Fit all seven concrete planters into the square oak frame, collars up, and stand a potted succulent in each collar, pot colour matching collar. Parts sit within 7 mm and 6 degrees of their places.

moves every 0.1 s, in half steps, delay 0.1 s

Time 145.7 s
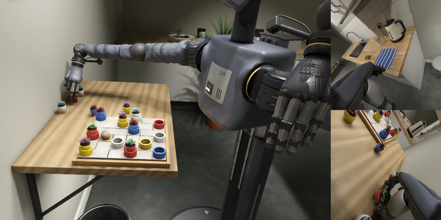C526 R392628549474597500516504401039t515519625i524573625m506572626r490540566l478539560e473574558 L556556350500600500563500577096t515512623i521394624m504394625r487393622l472396602e628557339

R500502500t500505500i500495500m500494500
Rt500505500i500495500m500494500
Rt500500499i500495500m500499499
Ri500494500
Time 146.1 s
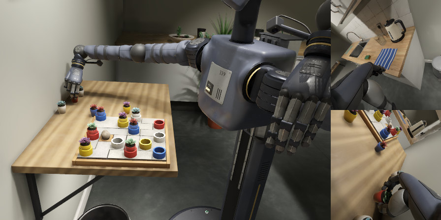C526 R392629548474597500516504401031t515522625i524568626m506567627r490540566l478539560e473574558 L556556350500600500563500577096t515512623i521394624m504394625r487393622l472396602e628557339

Rt500506499i500499500m500496499
R500496500t501511499i499499499m500494499r500500498l501501498
R500476500t500509499i499500499m500495499r500500497
R502454500i499498499l501500497
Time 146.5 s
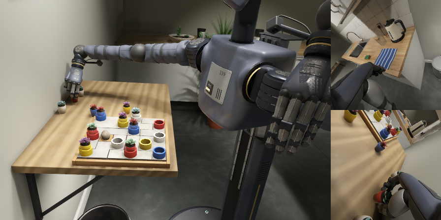C526 R392629548474597500516504401030t515522625i524567626m506567626r490540566l479539559e473574558 L556556350500600500563500577096t515512623i521394624m504394625r487393622l472396602e628557339

R508428495500498500500r500500497l500500498e510468521
R517410488500494500500r500500497l500500498e517462529
R536410479500484500500
R555424467500474500500r500501498l500501498
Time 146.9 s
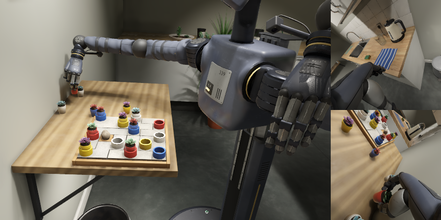C526 R395612547474597499520504402030t515522625i524567625m506567626r490540562l479540556e477566565 L556556350500600500563500577096t515512623i521394624m504394625r487393622l472396602e628557339

R572448455498468500500t500508499m500494498
R584470448498464498500r500501498
R592488446500464498500t500509499i500497500l500500499
R591496444500464498500
